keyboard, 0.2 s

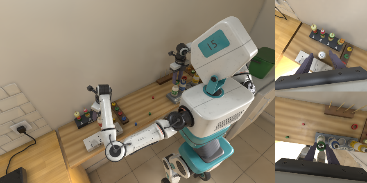R 249 774 860, 0 100 0, 85 0 53, 39. L -287 797 604, -34 93 14, 38 0 92, 69. Base. Camera 921, -3 71 70, 100 4 0

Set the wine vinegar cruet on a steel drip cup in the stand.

R> x10 L> d1 f20 w2 x27
